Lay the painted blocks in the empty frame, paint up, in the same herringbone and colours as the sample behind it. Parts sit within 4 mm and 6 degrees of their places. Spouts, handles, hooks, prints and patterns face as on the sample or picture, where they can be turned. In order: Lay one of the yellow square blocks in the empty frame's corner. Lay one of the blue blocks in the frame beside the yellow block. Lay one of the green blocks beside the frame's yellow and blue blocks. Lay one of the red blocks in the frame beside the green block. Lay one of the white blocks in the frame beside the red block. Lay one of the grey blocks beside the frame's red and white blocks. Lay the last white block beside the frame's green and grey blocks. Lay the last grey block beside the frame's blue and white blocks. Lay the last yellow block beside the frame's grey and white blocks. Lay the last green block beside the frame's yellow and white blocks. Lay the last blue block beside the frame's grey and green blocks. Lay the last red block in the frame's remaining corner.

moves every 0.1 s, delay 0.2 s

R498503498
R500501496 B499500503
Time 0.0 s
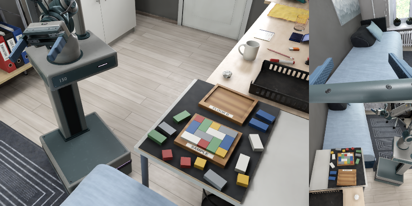C542 R414590398481519404403515522110e387525511

B497500511
B495500523
B492500536
R500502498 B489500547
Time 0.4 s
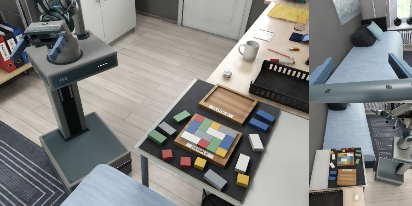C542 R417589399484519403403515519110e387525512

R501502498 B486499556
B484499565
B482499571
B481499576
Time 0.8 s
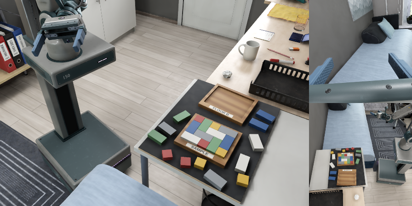C542 R433589410499519402401515504110e386525517

B480498581
B479498585
R501502498 B479498586
B479498583
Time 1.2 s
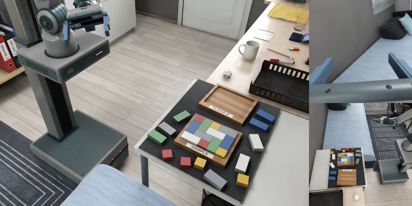C542 R452589431521519404403515482110e382525524

R501502497 B480498581
B481498576
B483499571
B484499563
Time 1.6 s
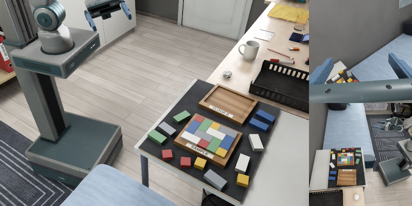C542 R466589456542519411410515460110e377525531

B486499555
R501501497 B489499545
B492499534
R502502496 B495499523
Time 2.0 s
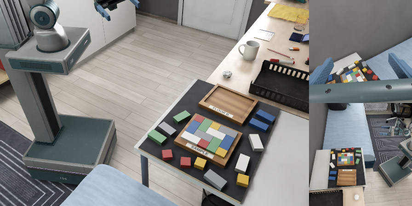C542 R472589475556519419417515446110e372525534

B497499512
R501502496 B503499503
B514499499
B529499499
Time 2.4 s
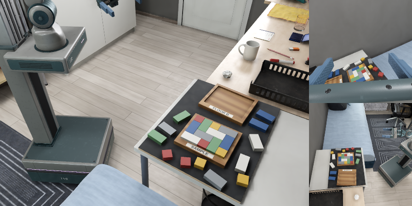C542 R474589480560519422420515442110e371525535

B542500502
B553500504
B560500503
B565500501
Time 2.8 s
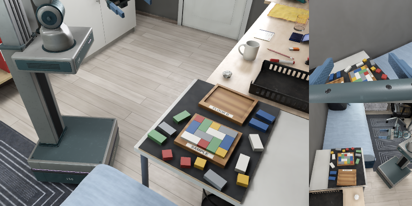C542 R489589477559519422419515443110e386525533

B567500502
B566500501
B561500500
B553500500
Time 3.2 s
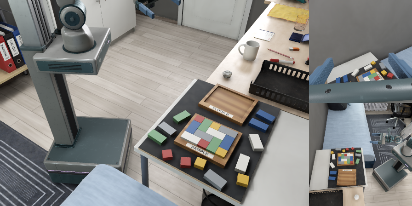C542 R516590475559519422419515443110e413525531

B543500500
B530500500
B516500500
B506500497
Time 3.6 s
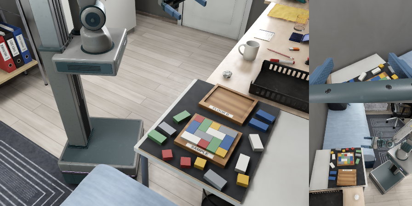C542 R535590472559519422419514443110e432525529

B504500485
R493496509 B509500468
R493497509 B515499450
R494498505 B520499438
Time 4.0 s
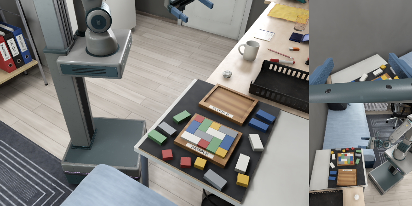C542 R537590467557519420418515445110e430525528

B524499431
B526498426
B527498424
R510505490 B527498426
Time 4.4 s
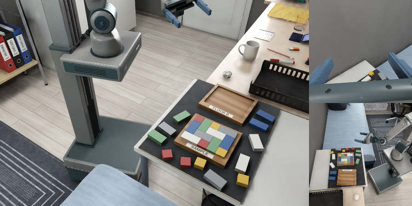C542 R527588448541518410409516461110e439525524

R509502502500500501500 B526498430
B522499438
B518499449
R499500498 B514499462
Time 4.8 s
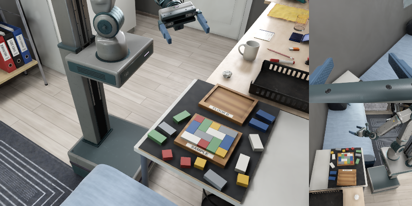C542 R520590423521519404403515481110e449525517

B509500476
hold
R499500501
R500500501
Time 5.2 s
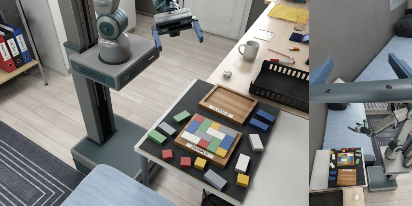C542 R515590414514519403402515489110e452525514

hold
hold
hold
hold
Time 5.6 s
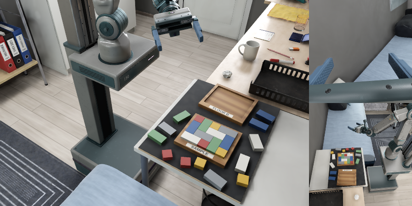C542 R515590415514519403402515488110e452525514

hold
R504507498501501500500 B500500500
R508516497502503501460
R515526494504505502460
R518533493506507503460
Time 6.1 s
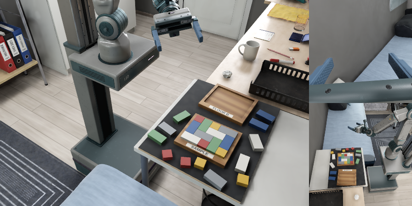C542 R516591414513520403402515490110e456525513

R521539491508510503474
R523543491509513503500
R525544490511514503500
R524544491512515503500
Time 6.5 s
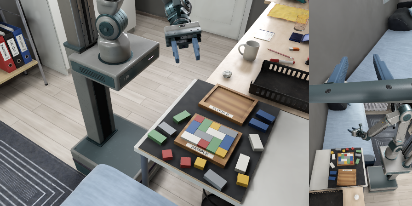C542 R523605411501529404401512502047e477528507

R522543491512515502500
R522543491512514502500
R523544490512514501500
R523544490512514500500
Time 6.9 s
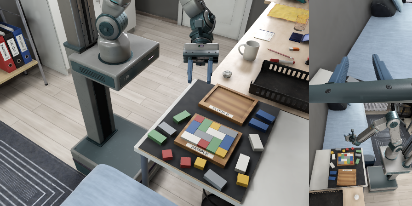C542 R532623407480543412403506525047e499538499

R522542491510512500500
R519537492508509500500
R514529494505506499500
R510520496503503499500
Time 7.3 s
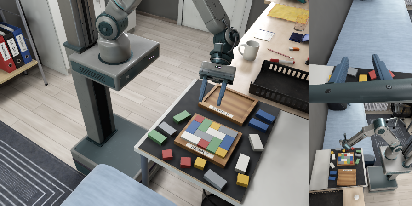C542 R541641402465555425410501543047e513551489

R506510498
hold
R500500499500500500500
hold
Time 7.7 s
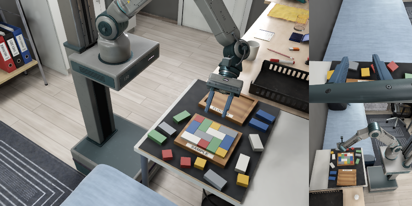C542 R545648400462558428412500547047e517556486

hold
R499507500
R498515499
R497526498
